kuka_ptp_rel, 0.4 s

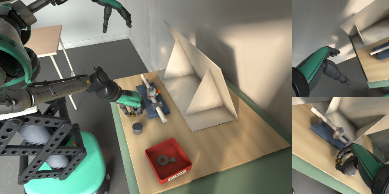R joints 26 110 -36 136 55 -43 66, 411 -347 38, -1 0 -100, 99 -12 -1, 18, tips 15 30 124, 24 63 125, 6 63 125, -9 40 61, -21 40 55. L joints 115 18 -79 98 71 -97 77, 496 -41 261, 0 0 -100, -100 0 0, 96, tips 15 12 123, 21 -106 124, 4 -106 125, -13 -107 122, -28 -104 102. Torso joints 221. Camera 268 -786 533, 31 67 -67, 89 -46 -5

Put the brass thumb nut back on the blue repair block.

R: PTP_REL {A1 -1.36, A2 2.42, A3 8.85, A4 -8.71, A5 37.39, A6 7.83, A7 -49.27}
R: GRIP(3.3)
R: SET_ring({ring_x -0.9, ring_y 0.9, ring_z -3.0})
R: SET_little({little_x -0.6, little_y 0.2, little_z -2.2})
L: PTP_REL {A1 0.06, A2 -0.24, A3 -0.03, A4 -0.24, A5 -0.01, A6 -0.04, A7 -0.03}
